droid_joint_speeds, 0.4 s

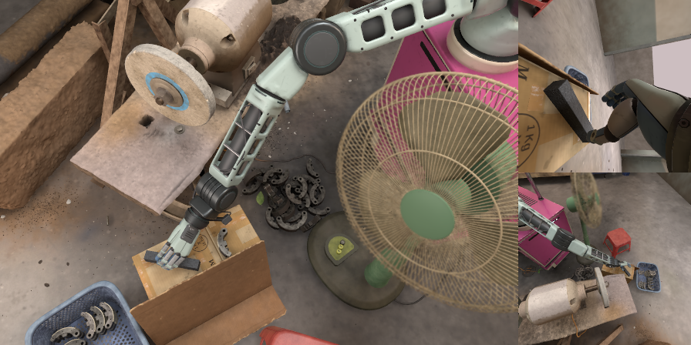R joints 4 98 37 50 -49 -15 -47, 1140 167 315, 62 -6 -78, 39 89 23, 57, tips 12 4 104, 17 74 106, 3 73 105, -10 74 103, -22 73 92. Camera 1014 559 1362, -13 -48 -87, -97 24 1

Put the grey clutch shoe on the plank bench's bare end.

[0.11, -0.06, -0.04, 0.26, 0.04, -0.16, 0.77, 0.30, 0.000, 0.000, 0.000, 0.000, 0.000, 0.000, 0.000, 0.000, 0.000, 0.000, 0.000, 0.000, 0.000, 0.000, 0.000]
